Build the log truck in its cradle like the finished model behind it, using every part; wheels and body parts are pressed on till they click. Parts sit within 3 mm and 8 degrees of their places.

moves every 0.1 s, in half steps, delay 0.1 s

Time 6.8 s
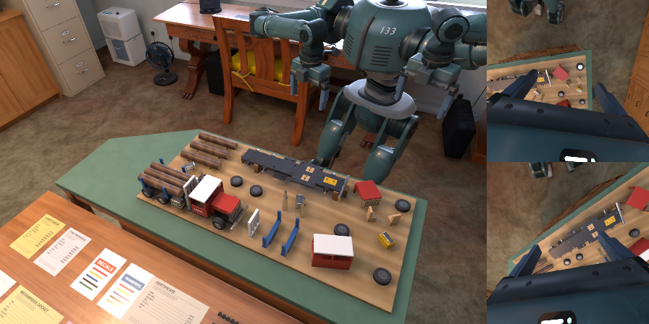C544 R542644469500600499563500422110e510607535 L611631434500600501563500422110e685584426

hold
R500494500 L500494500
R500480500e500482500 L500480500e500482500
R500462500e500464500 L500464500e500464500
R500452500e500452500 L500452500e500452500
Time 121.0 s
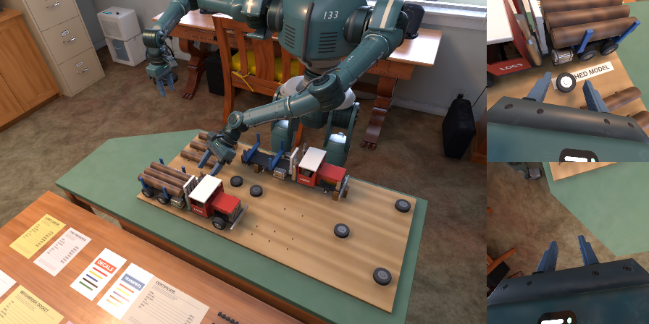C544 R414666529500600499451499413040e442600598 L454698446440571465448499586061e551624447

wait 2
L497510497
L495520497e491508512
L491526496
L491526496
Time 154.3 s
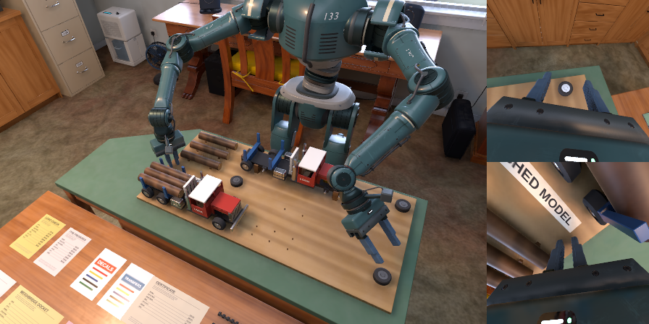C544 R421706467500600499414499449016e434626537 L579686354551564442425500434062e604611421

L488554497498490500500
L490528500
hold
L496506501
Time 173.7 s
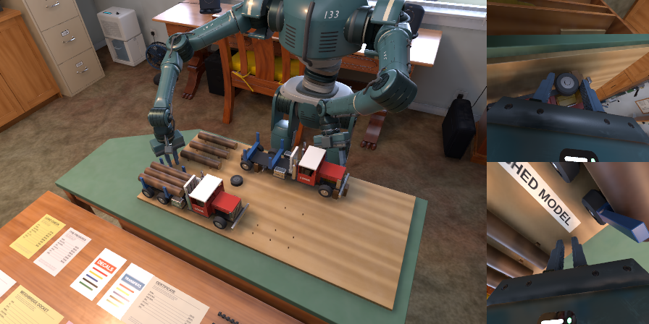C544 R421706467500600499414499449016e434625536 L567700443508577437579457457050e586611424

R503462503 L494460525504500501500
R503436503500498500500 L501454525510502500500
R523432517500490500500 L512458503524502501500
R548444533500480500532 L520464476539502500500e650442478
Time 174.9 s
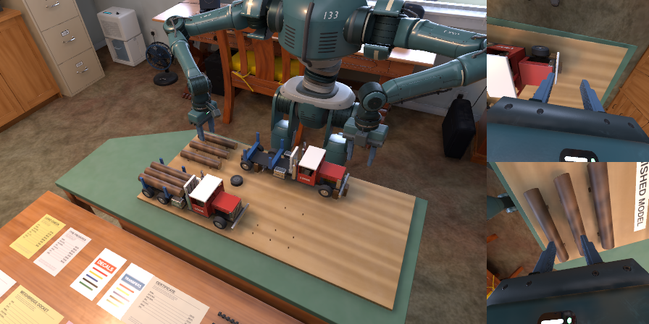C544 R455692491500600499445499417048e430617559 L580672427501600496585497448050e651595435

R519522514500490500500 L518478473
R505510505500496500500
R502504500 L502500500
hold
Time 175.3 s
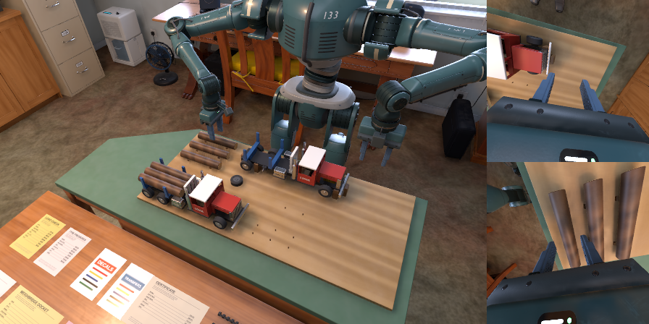C544 R461696495500600499452499412048e430618561 L584667421499600501588501452050e655595439

hold
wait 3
L502502500
hold
hold
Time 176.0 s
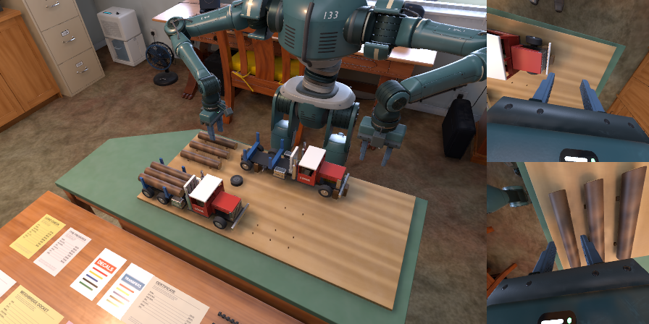C544 R461696495500600499452499412048e430618560 L584667421500600501588501452050e656595439

hold
R498510500
R498520500
R500530500
R500534498
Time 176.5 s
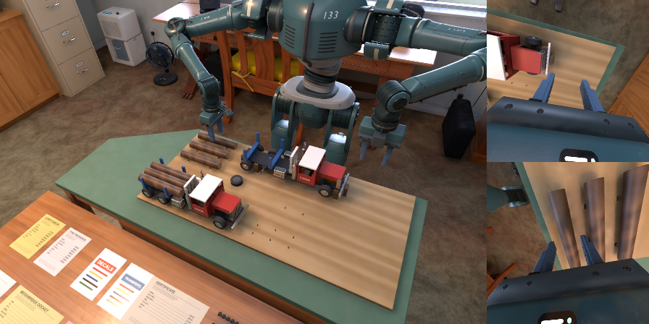C544 R461698495500600499452499412048e430619560 L585667421500600501588501452050e656595439

R500528500
R500518500
R500508500
hold
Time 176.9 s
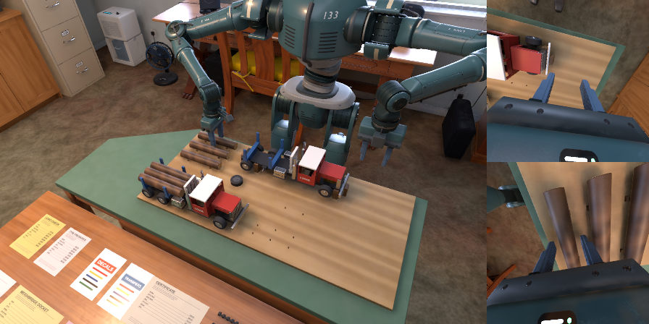C544 R461704495500600499452499412048e431621559 L585667421500600501588501452050e656595439

hold
R500500500500500500470
hold
hold
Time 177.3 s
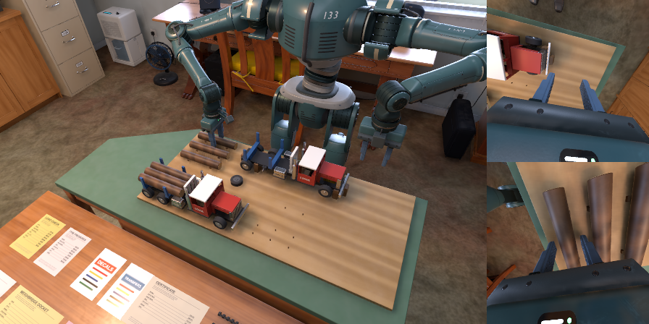C544 R461704495500600499452499412042e431622559 L585667421500600501588501452050e656595439

hold
hold
hold
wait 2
R500484500
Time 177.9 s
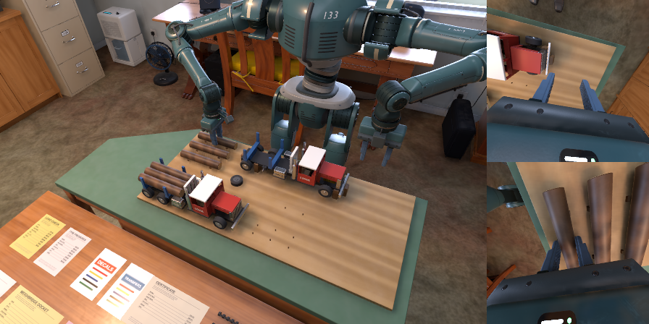C544 R461704495500600499452499412029e431622559 L585667421500600501588501452050e656595439

R502460498
R505420497
R512388492
R529378482
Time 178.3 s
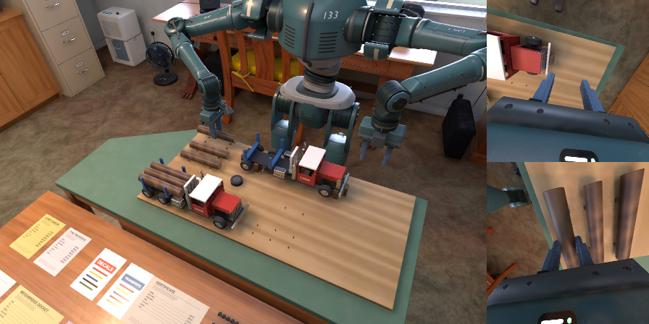C544 R462693495500600499452499412029e430619560 L585667421500600501588501452050e656595439

R548390468
R574426451e499492410 L500500500
R598462437e509506377
R610488430e522518362
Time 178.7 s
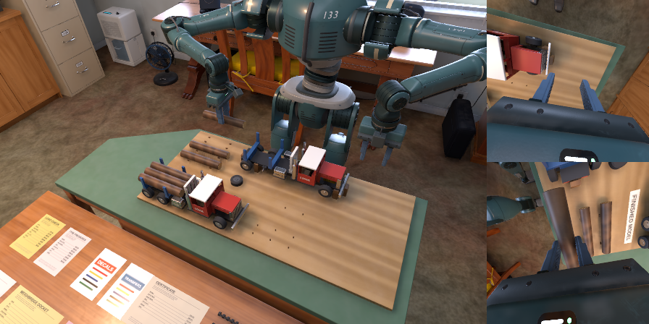C544 R474673487500600499452499412029e429614552 L585667421500600501588501452050e656595439

R612498428e539522359
R612500428
R610504430
R600522436
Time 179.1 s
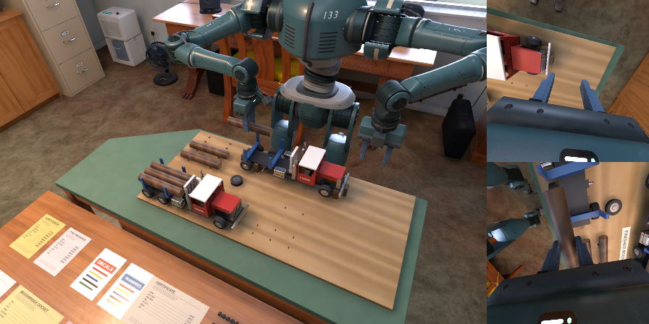C544 R498672472500600500452500412029e437618522 L585667421500600501588501452050e656595439

R585542447
R550544470
R517536489
R500522498
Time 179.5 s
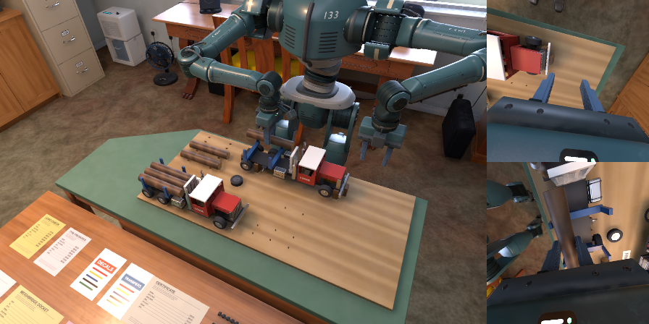C544 R512680463500600500452500412029e449624505 L585667421500600501588501452050e656595439

hold
hold
R500500502
hold
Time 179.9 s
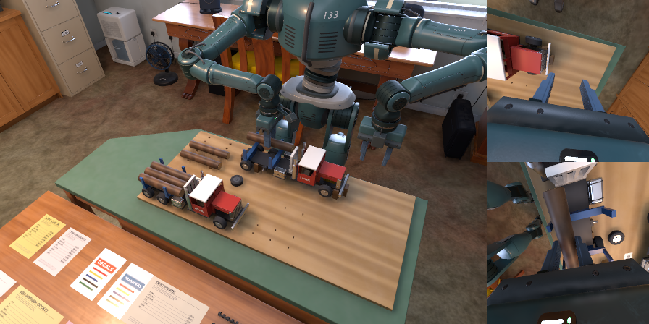C544 R512682463500600499452500412029e450625506 L585667421500600501588501452050e656595439

hold
R501508504
R503518507
R503522507
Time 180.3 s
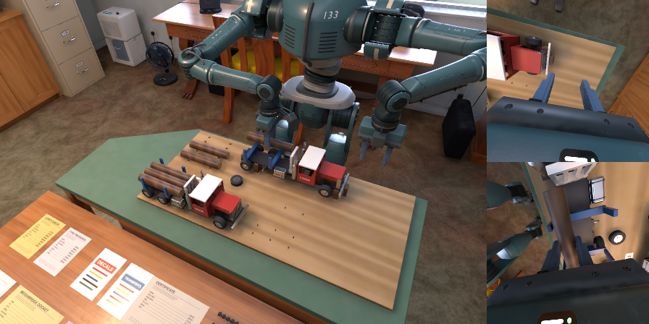C544 R512683464500600499452499412029e449625506 L585667421500600501588501452050e656595439

R502522502
R502518500500500498500
R502512500
hold
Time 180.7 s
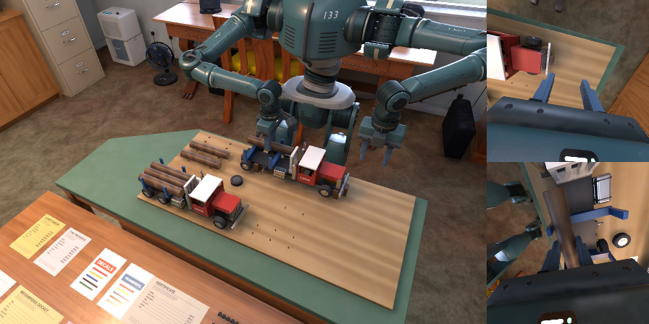C544 R512687464500600499453500412029e450628506 L585667421500600501588501452050e656595439

hold
hold
R500502502500500500510
R500502502500500500507
hold
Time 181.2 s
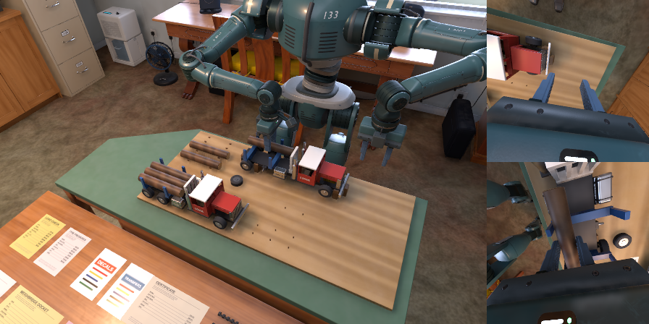C544 R512687464500600500453500412035e450628507 L585667421500600501588501452050e656595439

hold
R500490498
R500474498
R489456502
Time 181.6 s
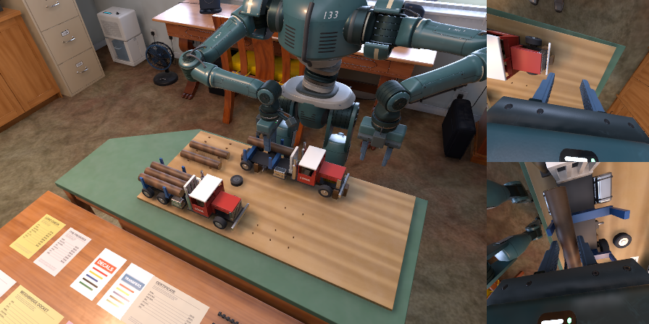C544 R512686464500600500453500412036e450628507 L585667421500600501588501452050e656595439

R469444510
R439450517500500500512
R410470527
R390490533
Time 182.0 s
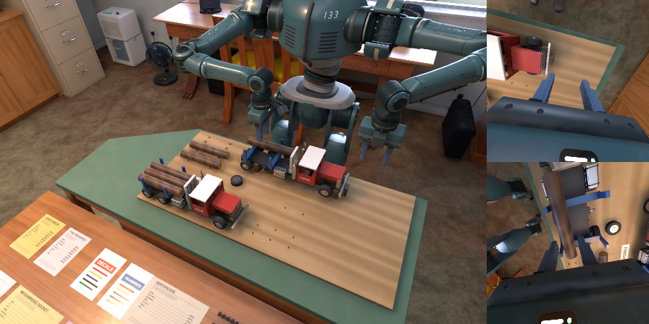C544 R504676467500600499453499412042e445622511 L585667421499600501588501452050e656595439

R384498536
R384500536
R386500536
R386508536
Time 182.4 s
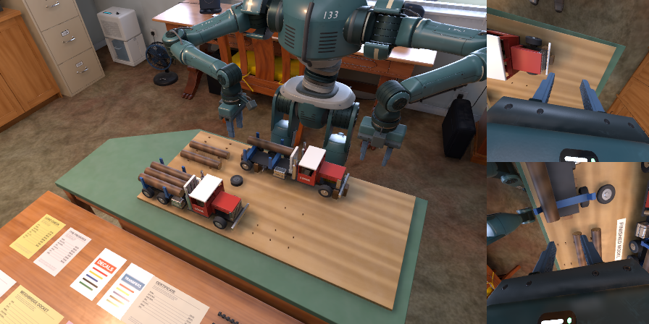C544 R479675474501600499453500412048e433618531 L585667421499600501588501452050e656595439

R388522535
R405548530
R432580522e500512537
R461590512e503520513
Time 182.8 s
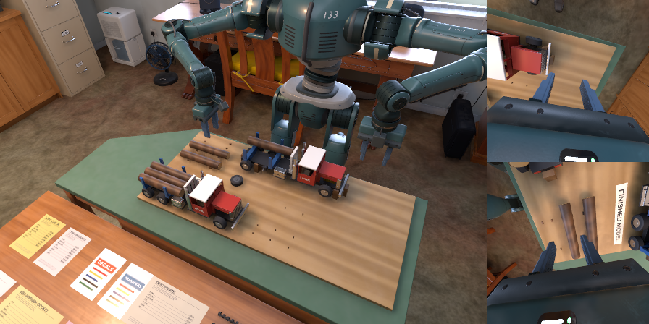C544 R458682481501600499453500412048e430616549 L585667421500600501588501452050e656595439

R480574506e504520499
R494546501
R500522500
hold
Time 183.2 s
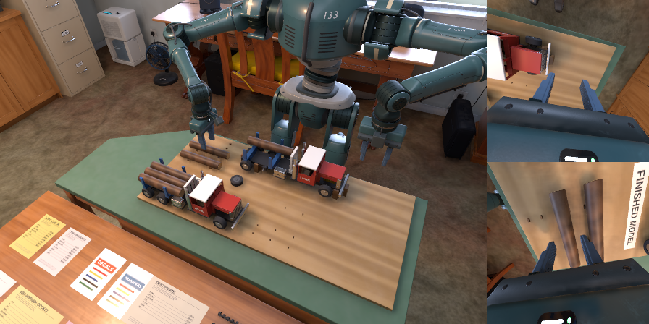C544 R454696482500600500453500412048e430620551 L585667421500600501588501452050e656595439

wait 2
R500500500
R500502500
R500510500
R500520500
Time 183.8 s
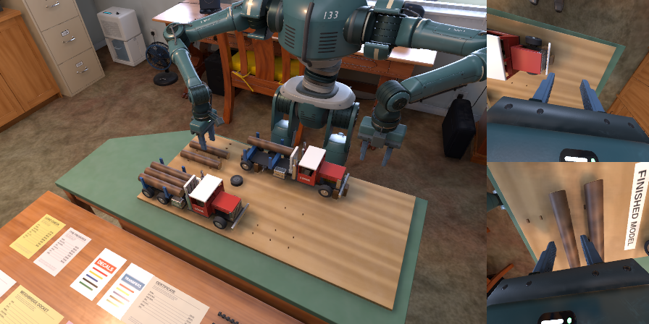C544 R454696482500600499453499412048e430620551 L585667421500600501588501452050e656595439

R500530500
R500534500
R500528500
R500518502
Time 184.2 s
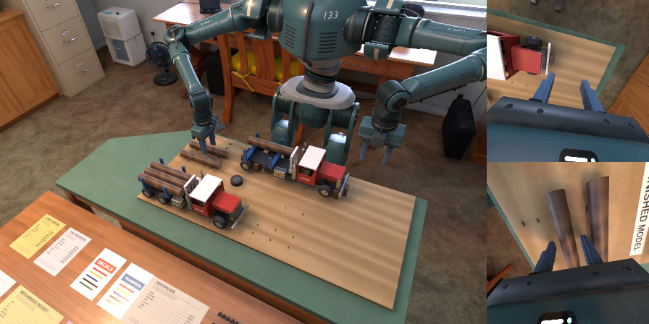C544 R454703482500600499453500412048e431622550 L585667421500600501588501452050e656595439

R500508500
hold
hold
R500500500500500500470
hold
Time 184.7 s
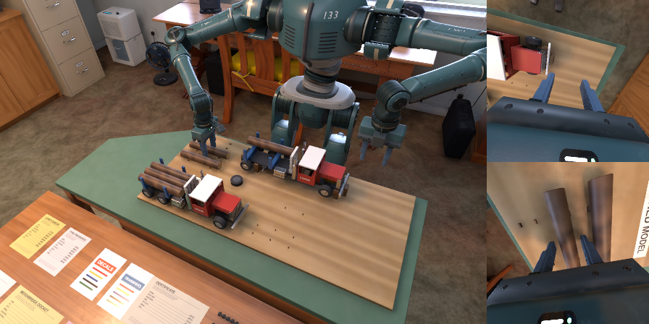C544 R454704482500600499453500412048e431623549 L585667421500600501588501452050e656595439

hold
hold
hold
hold
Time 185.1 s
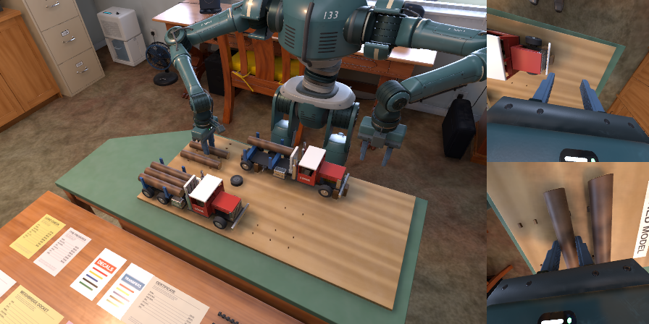C544 R454704482500600499453500412029e431623549 L585667421500600501588501452050e656595439

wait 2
R500482500502500500500
R502460500504502499500
R507424497516502493500
R516398493528500486500
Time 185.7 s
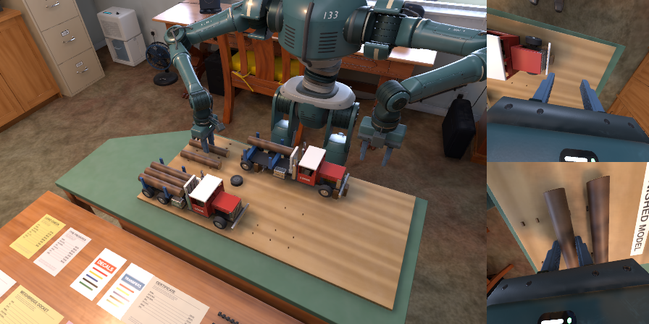C544 R454700482501600501452501412029e431622549 L585667421500600501588501452050e656595439

R537390481533498481500
R561406472535500481500
R586440462535500481500e524492393
R602474453535500481500
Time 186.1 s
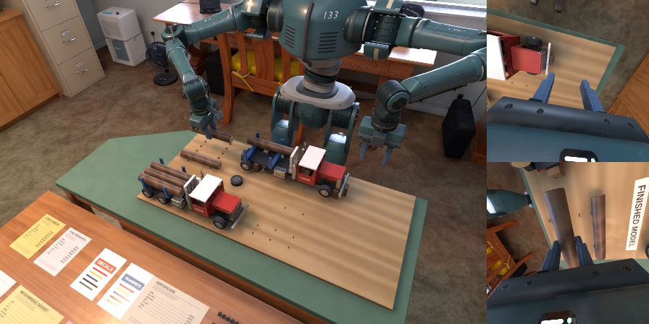C544 R460682480511598519453521414029e432618538 L585667421500600501588501452050e656595439

R611492451535500481500
R615498450535500481500
R615500450533500481500e580524388
R613502451533500481500e589512395
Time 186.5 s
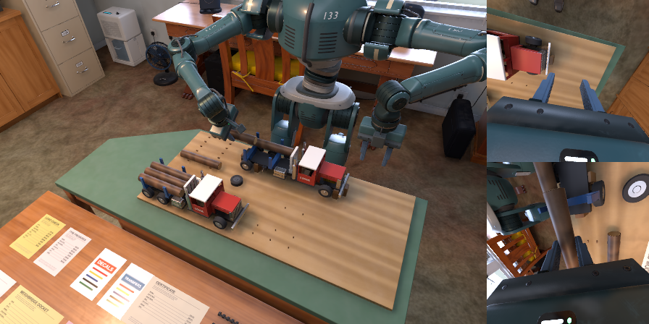C544 R484676469525586545459552425029e442621513 L585667421500600501588501452050e656596439

R606506454531500482500e595504404
R593510457526500485500e595508421
R557520474516500491500e568514453
R520528492
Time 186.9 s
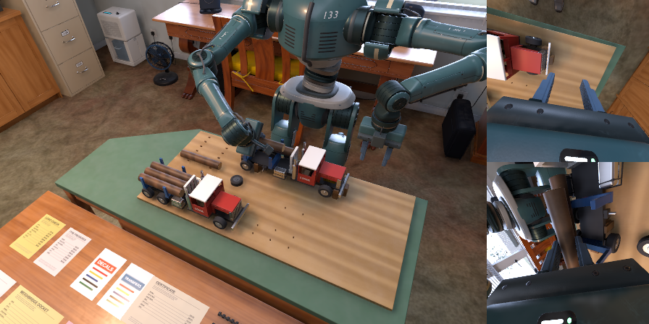C544 R507677459535569563467572439029e462623493 L585667421500600501588501452050e656595439

R500522500
hold
hold
hold
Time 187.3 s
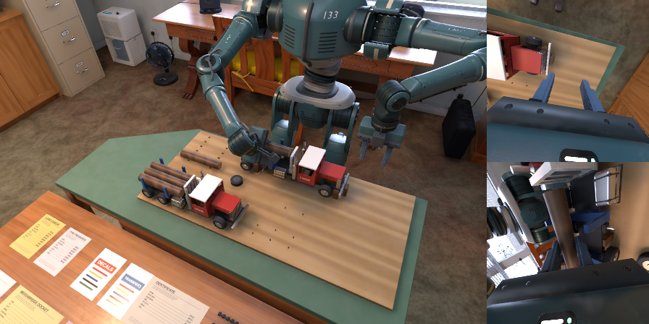C544 R509681458536567565468574441029e466625491 L584667421500600501588501452050e656595439

R498510500
R498518500
R500522500
R502522498
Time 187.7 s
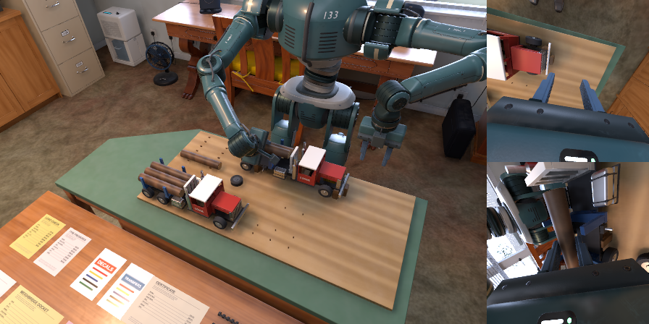C544 R509683458536567565468574441029e467626491 L585667421500600501588501452050e656595439

R500518498
R500512500
hold
hold
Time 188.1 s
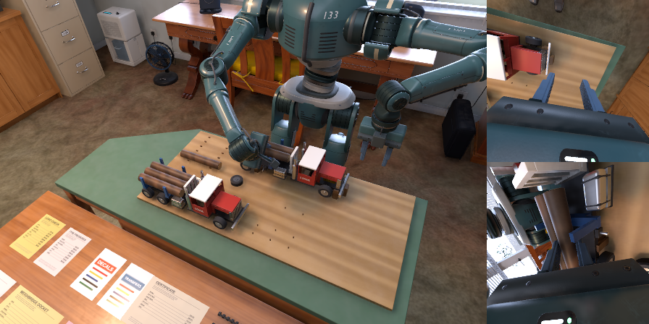C544 R509687458536567565468574441029e468628491 L585667421500600501588501452050e656595439

R500504500500500500510
R500504500500500500507
hold
hold
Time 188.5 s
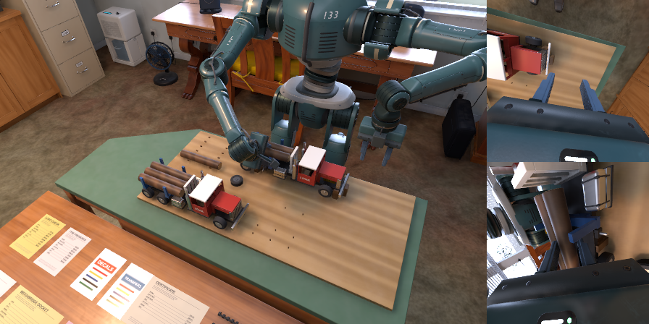C544 R509687458536567565469574441036e469628491 L585667421500600501588501452050e656595439

R497492495
R491482484
R485460476496500501500
R478436479489500504500
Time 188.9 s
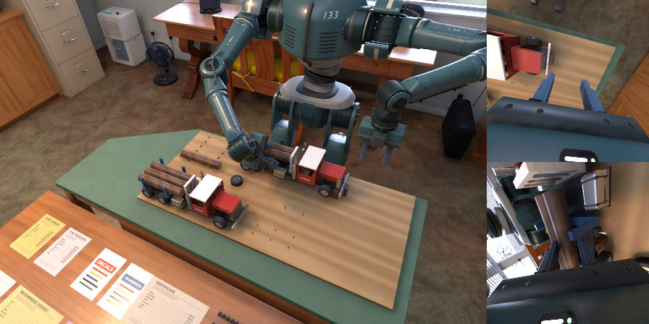C544 R508686457536567565468574441036e469627490 L585667421500600501588501452050e656595439

R459424493480500506512
R430430511472500506500
R402450526468502507500
R389476531468502507500
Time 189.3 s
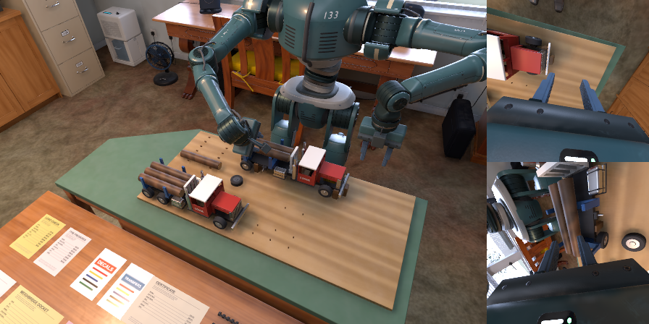C544 R500672455533576555466564431036e458618495 L585667421499600501588501452050e656595439

R384494534468502507500
R382500534468504507500
R383500532468504507500e438476603
R383502532470504508500
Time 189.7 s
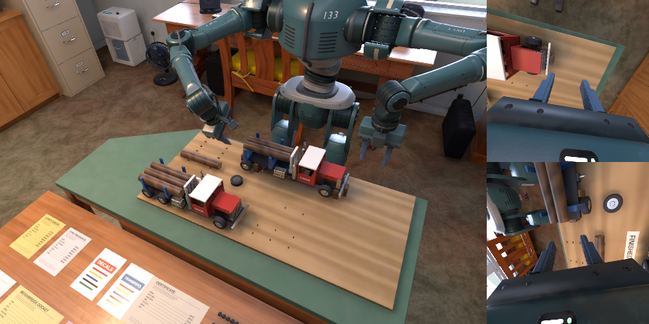C544 R476669462530589534461544419048e440612515 L585667421499600501588501452050e656595439

R389520531470504508500
R402548528468504507500
R428582521467506509500
R454604513469506510500
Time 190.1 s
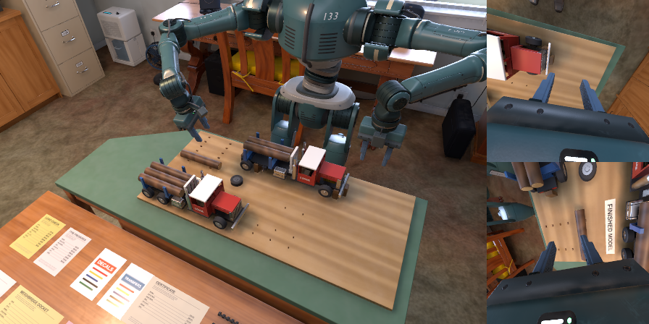C544 R453673468525596512457522412048e431611536 L585667421499600501588501452050e656596439

R476600507472506506500
R489578502478504505500
R498548500487502503500
R500522500
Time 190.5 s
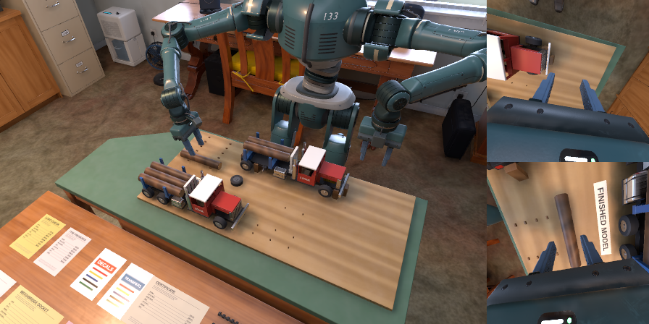C544 R445692470520598491453502412048e430617546 L585667421500600501588501452050e656596439

R500506500498502502500
hold
R500500500500500500500
R500500500
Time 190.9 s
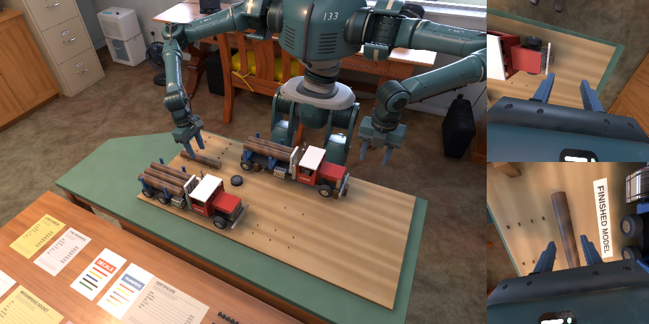C544 R446695469519597488452499412048e430618547 L585667421500600501588501452050e656596439

hold
hold
R502510498
R505522497
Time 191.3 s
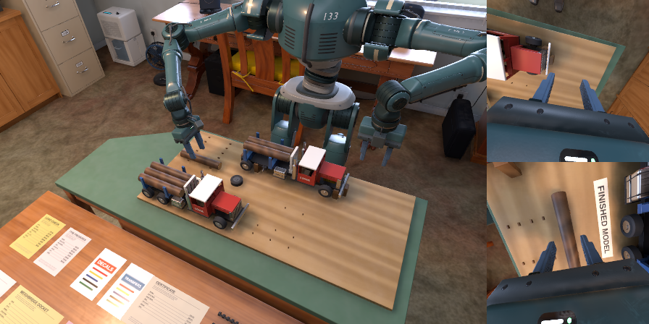C544 R446695469519597489452499412048e430619547 L585667421500600501588501452050e656596439

R507532497
R507534495
R507528497
R504518499
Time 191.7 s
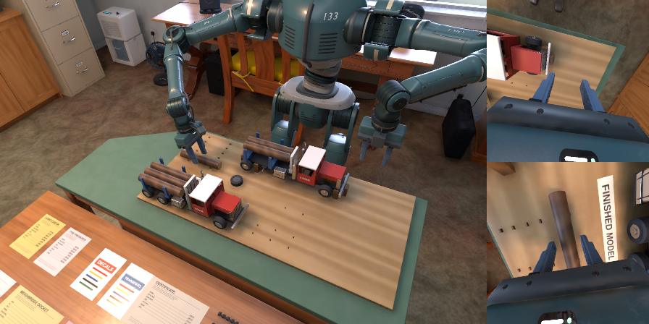C544 R447702469520597489453500412048e431621545 L585667421500600501588501452050e656596439

R502510498
hold
R500500500
R500498502500500500470
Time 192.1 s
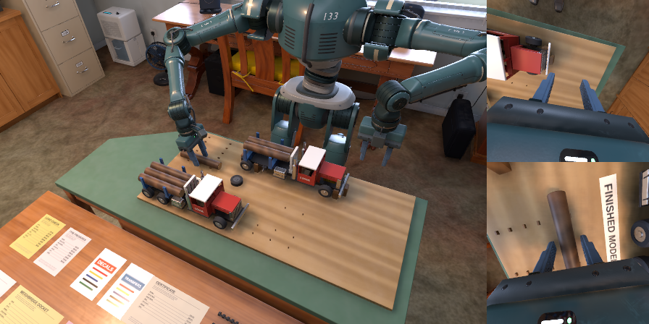C544 R447704468519597489453499412048e431622544 L585667421500600501588501452050e656596439

hold
R500500500
hold
hold
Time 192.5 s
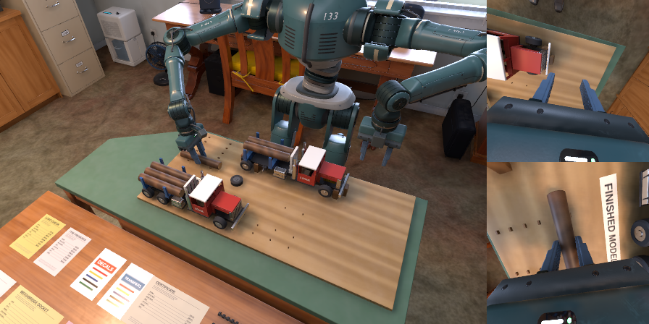C544 R447704469519597489453499412029e431622544 L585667421500600501588501452050e656596439

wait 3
R500484500
R500462500502500498500e496476501
R502424498513500495500
R507394497525500489500
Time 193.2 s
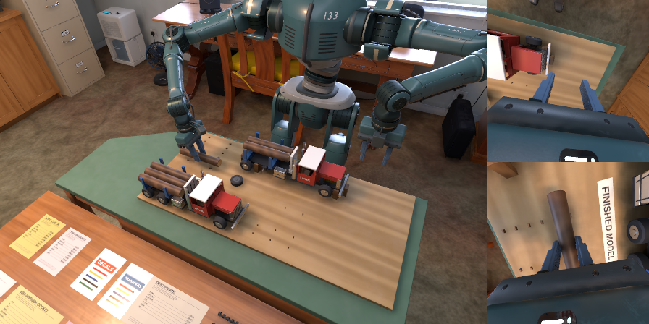C544 R447698469520597490452501412029e431620545 L584667421500600501588501452050e656596439

R518380492530500486500
R533384491530500484500
R561402483530500484500
R587428476530500484500
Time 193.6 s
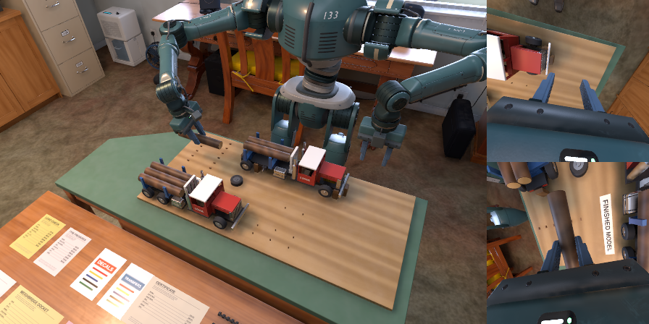C544 R453674467530595510454524415029e431613538 L585667421500600501588501452050e656595439

R607462470530500486500
R616486468530500484500
R620500467530500484500
R620502465529500482500e557518408
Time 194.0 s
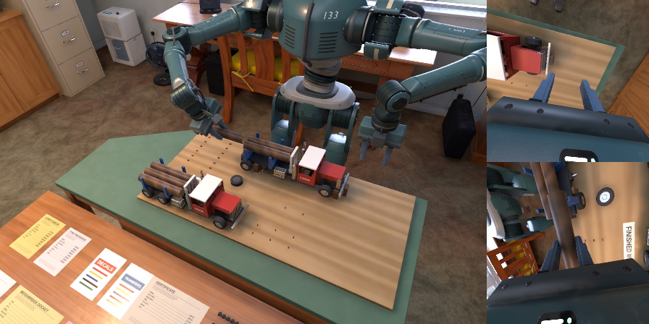C544 R475667461540586530458547423029e437612520 L585667421500600501588501452050e656595439

R622504465529502482500
R617514468528502484500
R594542473526502483500
R566566478522502484500
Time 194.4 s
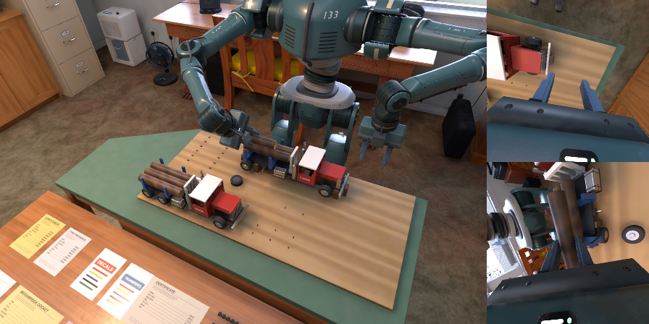C544 R500669454550573547464567435029e450617502 L585667421500600501588501452050e656595439

R532562483512502490500
R507540487
R495520493
R497508497
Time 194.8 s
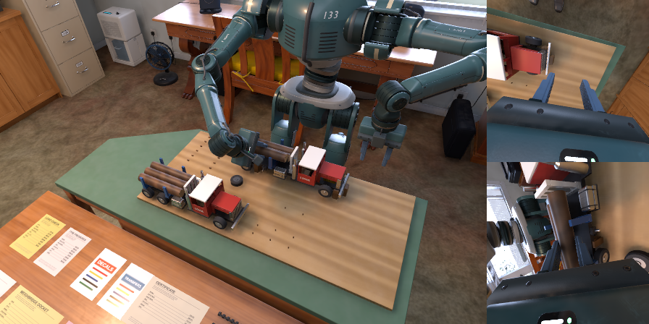C544 R506680451555565552468574441029e462626494 L585667421500600501588501452050e656595439

hold
hold
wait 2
R498508498
R501516496500498500500
